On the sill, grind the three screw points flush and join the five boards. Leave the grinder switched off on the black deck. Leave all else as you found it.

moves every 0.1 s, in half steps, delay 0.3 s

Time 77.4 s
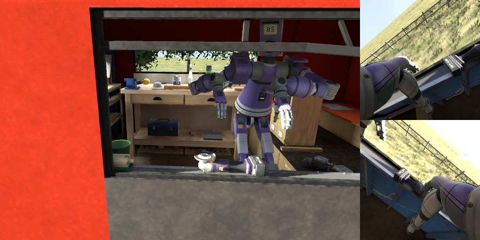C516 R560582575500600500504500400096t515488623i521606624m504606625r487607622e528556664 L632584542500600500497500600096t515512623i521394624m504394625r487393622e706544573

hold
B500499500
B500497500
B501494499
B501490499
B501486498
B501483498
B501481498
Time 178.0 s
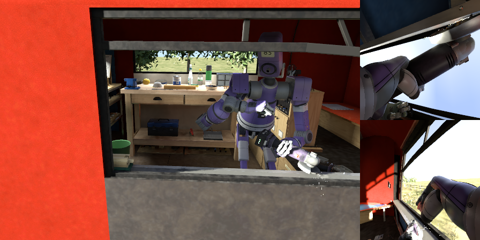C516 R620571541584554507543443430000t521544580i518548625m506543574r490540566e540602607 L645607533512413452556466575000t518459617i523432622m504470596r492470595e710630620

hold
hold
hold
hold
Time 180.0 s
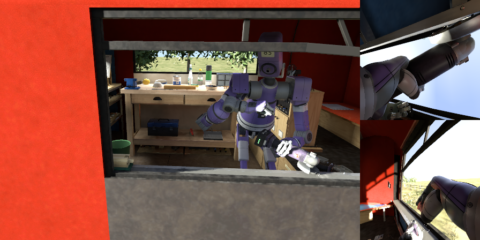C516 R620571541584554507543443430000t521544580i518548625m506543574r490540566e540602607 L645607534512413452556466575000t518459617i523432622m504470596r492470595e709630620

hold
hold
hold
L500490500
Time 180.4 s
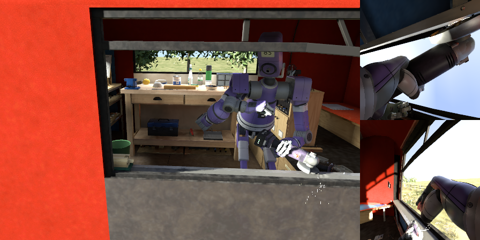C516 R620571541584554507543443430000t521544580i518548625m506543574r490540566e540602607 L644607534512413452556466575000t518459617i523432622m504470596r492470595e709630620

hold
hold
hold
hold
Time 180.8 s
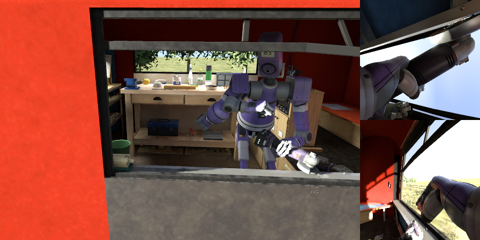C516 R620571541584554507543443430000t521544580i518548625m506543574r490540566e540602607 L644607534512413452556466575000t518459617i523432622m504470596r492470595e709630620

hold
hold
hold
hold
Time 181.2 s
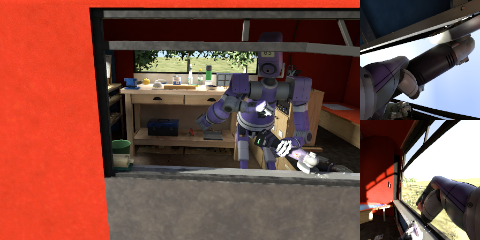C516 R620571541584554507543443430000t521544580i518548625m506543574r490540566e540602607 L644607534512413452557466575000t518459617i523432622m504470596r492470595e709630620

hold
hold
hold
hold
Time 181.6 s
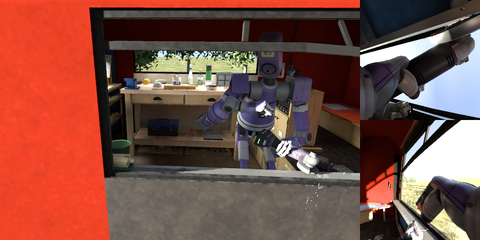C516 R620571541584554507543443430000t521544580i518548625m506543574r490540566e540602607 L644607534512413452557466575000t518459617i523432622m504470596r492470595e709630620

hold
L499492497
hold
hold
